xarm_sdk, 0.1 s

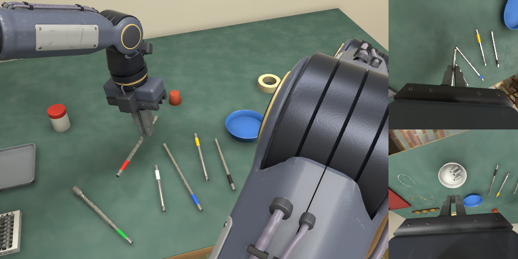R 692 -235 129, 33 16 -93, -49 87 -2, 11. L 623 95 87, -2 -14 -99, 4 -99 14, 7. Camera 131 -233 655, 65 29 -70, 38 -92 -2
right.set_servo_cartesian([692.4, -234.7, 128.7, -178.6, 21.4, -150.3])
right.set_gripper_position(83)
left.set_servo_cartesian([622.5, 95.3, 87.3, 171.7, 1.7, 1.9])
left.set_gripper_position(51)

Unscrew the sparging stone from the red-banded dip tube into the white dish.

right.set_servo_cartesian([703.7, -242.8, 110.0, -177.7, 22.2, -176.4])
right.set_gripper_position(0)
left.set_servo_cartesian([621.1, 121.0, 65.2, 176.9, 1.9, 21.4])
left.set_gripper_position(0)
